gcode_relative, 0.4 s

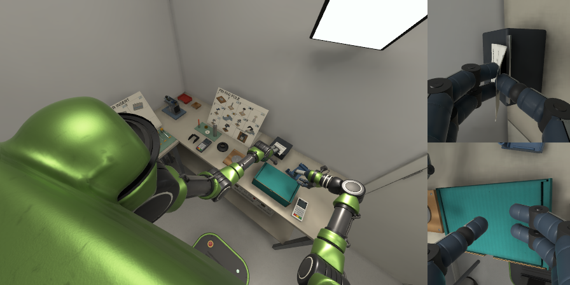R 643 -81 167, 21 40 -89, 0 -91 -41, 22, tips 0 -20 145, 12 19 147, -12 19 147. L 776 92 111, 86 -28 -42, -40 13 -91, 0, tips 0 5 143, 12 -8 146, -12 -6 146. Base. Camera 95 47 928, 47 39 -79, 64 -77 0

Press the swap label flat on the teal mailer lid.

T1 G91 G1 X-0.3 Y0.1 Z-0.1 A0.0 B0.0 C0.0 S22.5
T2 G91 G1 X-57.0 Y-12.8 Z53.2 A-3.7 B-8.9 C-0.1 S0.0
